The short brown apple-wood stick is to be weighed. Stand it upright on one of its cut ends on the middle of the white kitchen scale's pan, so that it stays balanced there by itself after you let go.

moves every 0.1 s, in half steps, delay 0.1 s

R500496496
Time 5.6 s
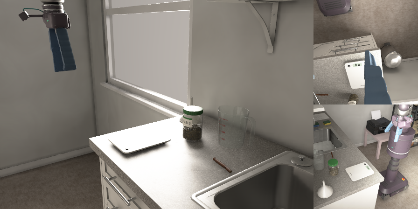C518 R415544483500600500446500584116e397466429

R506500494500496498500
R516504492498492496500
R538512484496484494500
R562522478494474492500
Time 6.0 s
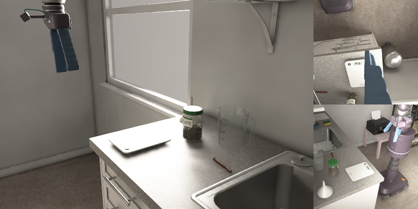C518 R418545483502600498442502581116e398466429

R586528470492466488500
R602534466490462486500
R612538462488458484500
R614538462486458484500
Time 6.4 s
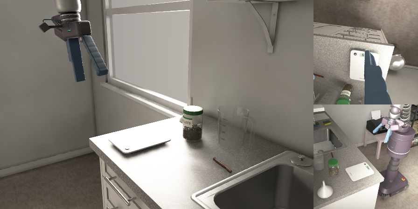C518 R441554475513599492421515559116e406470429

R616536462486458484500
R614538462484460486500
R616538462484462486500
R614536464484462486496
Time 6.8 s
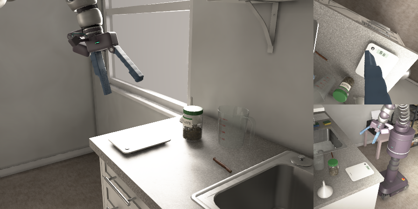C518 R466564467524596486409528530116e416477431

R614536460482460488500
R616538464480462488497
R614540464480462488500
R614540464478462488497
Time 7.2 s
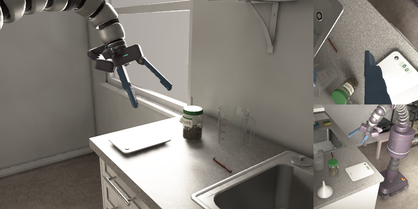C518 R488572460534592480406535501110e424484432

R614540464476462488500
R612544464474460490500
R610544464472460490500
R610546464470460490496
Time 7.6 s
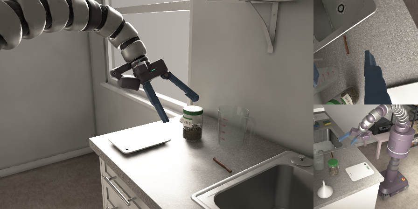C518 R513582452545585474413536466107e436495433

R606550464466458492500
R604552462462456492500
R594552468460456492500
R582550474458458492500
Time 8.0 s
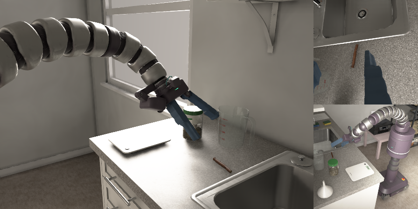C518 R536594444557575468430524433103e448512433

R562546478460464492500
R540534484468470494500
R522522488478478496500
R512510494486486496500
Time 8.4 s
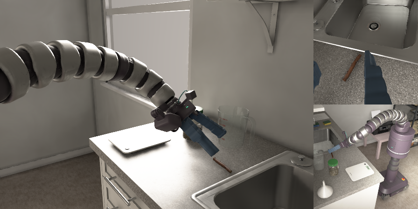C518 R548605440567564464450504414103e454528434

R504502498492494498500
hold
hold
hold
hold
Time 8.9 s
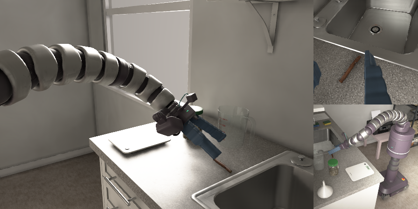C518 R549606440569562463453500412103e454531434

hold
R498494496
hold
hold
R500496500500500500490
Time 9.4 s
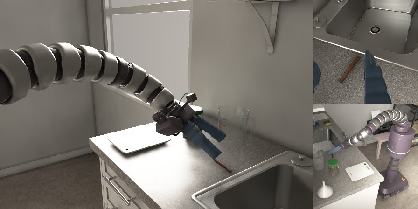C518 R549606439570562463453500412103e454531434

R506500504500500496500
R514508508498500494463
R524520514494500488500
R530532518492500484472
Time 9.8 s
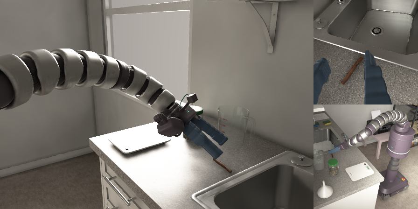C518 R552608442572558462453500412064e455539436

R524538514494500484500
R514540506496500486500
R506532502
R502518502498498496488
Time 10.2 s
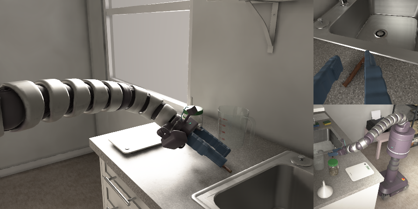C518 R556616444576551459452501412055e455554438

R504508502498492500500
R508500508500486500486
R508496510500486500500
R506498510500486500486
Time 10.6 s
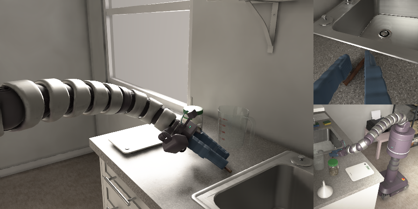C518 R557618445579549463458500409031e456556438

R508496512496484502500
R508496510490486506490
R506498510486486506495
R504502506488486502500
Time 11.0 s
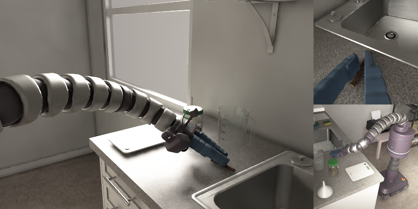C518 R559617448581549469469492405014e456553436

R500500502498490486500
R498500498508496470500
R496502500506498466500
R496502502500498472500
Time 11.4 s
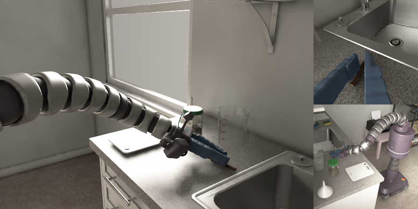C518 R560617449589536474473498404014e454554435

R496506506500498484500
R498508506500500494500
R498512504
R498512506
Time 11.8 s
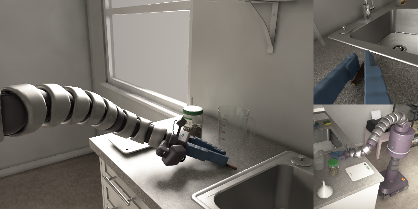C518 R560617450593525473472501404015e452565435

hold
hold
hold
R500500500500498506500
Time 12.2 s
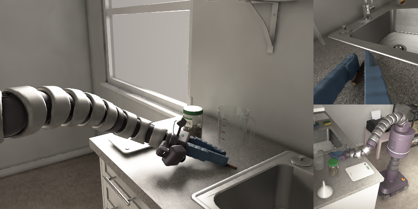C518 R560617450593525473472501404015e452566436

R500494498502498512510
R500494494504500520500
R498496490504500526517
R498498492506500528500
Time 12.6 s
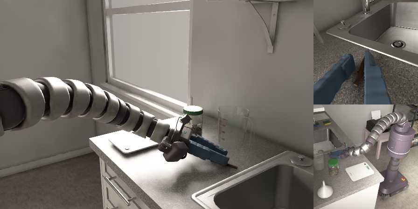C518 R560617450590536474473499404031e453559435

R498504490506500526500
R498504496504498516500
R498498500502494506496
R500496502498490502500
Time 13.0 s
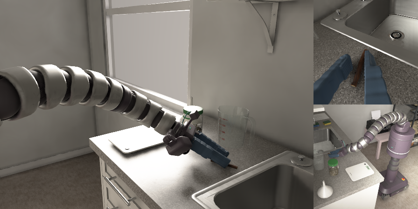C518 R560619449584550477474498403031e456549434

R504496504494486500491
R506498508492482502500
R504500508490482502495
R504496506490484502500
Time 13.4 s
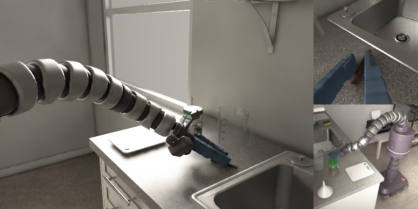C518 R561618451585549483485493401018e457546432

R502498508490486502496
R502498508492488500500
R500496504494492500500
hold
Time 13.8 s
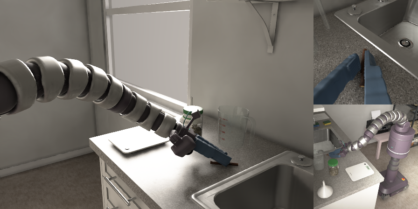C518 R562619452586549488495486401012e457545431

hold
hold
R500494494510506488506
R502492492518510476500
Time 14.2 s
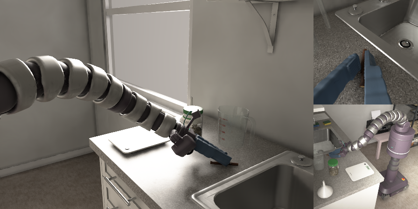C518 R562618452587548488494486401012e457545430

R500494494518512470500
R498496496512514472500
R496500502506510476500
R498496502502506482500
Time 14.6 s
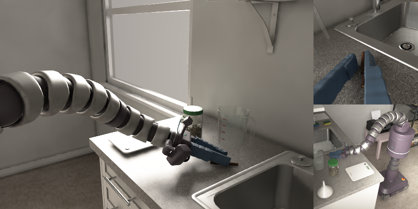C518 R562618452594532485484499401018e455555430

R498502504500502490500
R500500504
hold
R500500502500500500500
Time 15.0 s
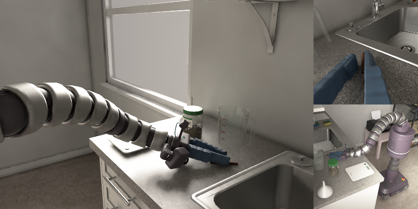C518 R562618453595526483482500402018e454563431

hold
hold
hold
R498500498500500500491
hold
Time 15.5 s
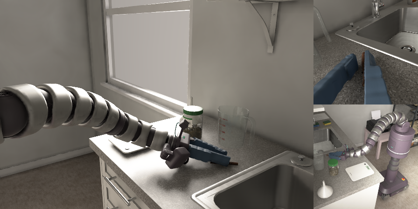C518 R562618453595525483482500402018e454564431

hold
R498500498500498500497
hold
R498500498500500502500
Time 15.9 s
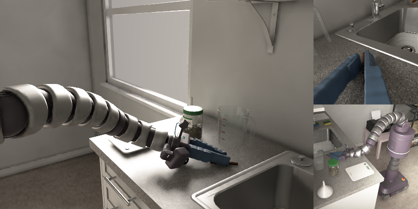C518 R562618453595525483482500402009e454564431

R498496498
R498490498
R498478498
R500464500
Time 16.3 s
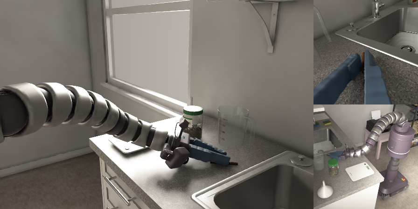C518 R562618453595526483482500402009e454563431

R498456500
R496454500
R496466500
R498484498
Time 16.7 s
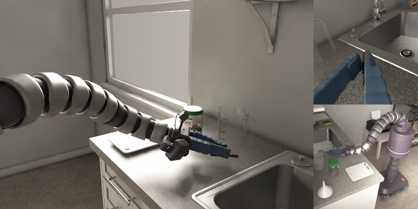C518 R562610453595526483483500401009e453555432

hold
hold
hold
R494488500506502504500e502490496
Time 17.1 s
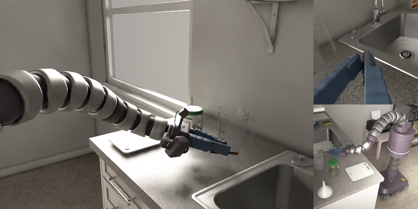C518 R562608453595526483482500402009e453554432

R488480504514502508500
R474468512524504516500
R460462520534508526500
R446456534542510532500
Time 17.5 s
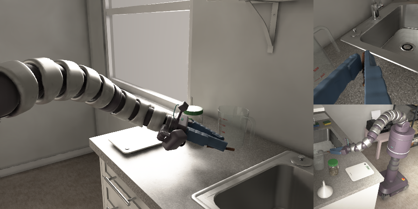C518 R558604455592536485479512403009e451545432

R432458538546514534500
R422466544546516536500
R416472550544520538500
R410482554542522540500
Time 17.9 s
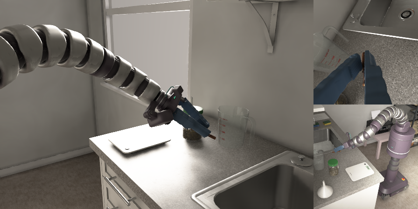C518 R543596464579561493463537415009e444521434

R406486556540522540500
R404490558538524540500
R402498556536526542500
R402504554532528542500
